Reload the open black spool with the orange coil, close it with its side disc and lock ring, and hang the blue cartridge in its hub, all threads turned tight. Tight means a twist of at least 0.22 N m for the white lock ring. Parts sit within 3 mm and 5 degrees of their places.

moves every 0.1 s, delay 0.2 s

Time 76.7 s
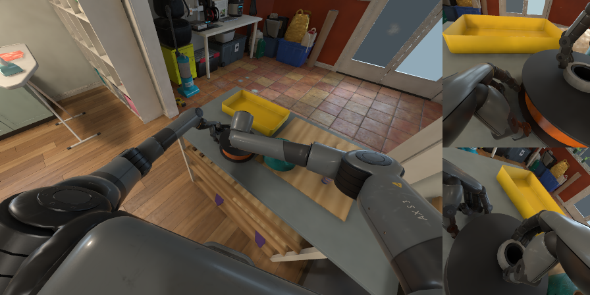C551 R521637379500600500527500596051t515513623i527580625m506582625r486542556e576571289 L499655394550578462446493416038t515490623i527416625m506456575r487460567e431596311

Rt509537491 L505501500
L502503499
L500504499
L500505499
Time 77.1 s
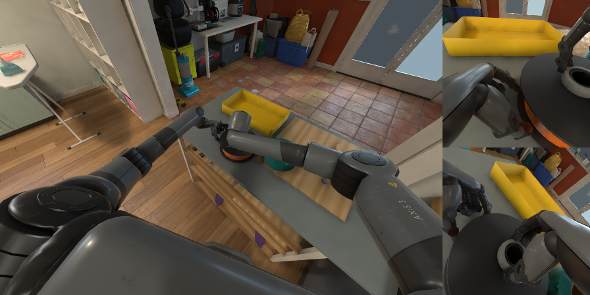C551 R521637379500600500534500594051t515513623i527579625m506582625r486542556e574572289 L501654394550578462446494416039t517491624i527416625m506456575r487460567e431596311

L501505500
L500504500
Rt510536491 L500504500
L500504500
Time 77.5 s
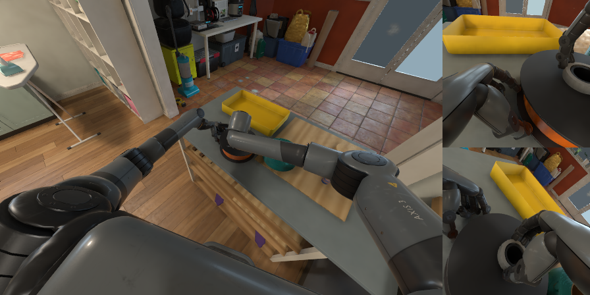C551 R521637379500600500534500594051t515513623i527579625m506582625r486542556e574572290 L501656393550578462446494416039t517491624i527416625m506456575r487460567e431597311

L501504500
Lt499500499
hold
hold
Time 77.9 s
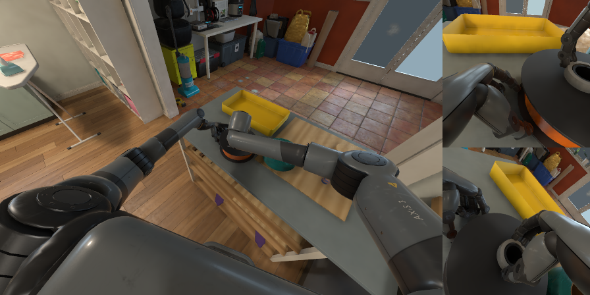C551 R521637379500600500534500594051t517513624i527580625m506581625r486542556e574572290 L501657394550578462446494416040t518492624i527416625m506456575r487460567e432597311

hold
R500502500500507500500e494499502 L498498499t499498500
R501503499500513500500 L496493499i500500499
R501503499500510500500 L498491500
L501493501
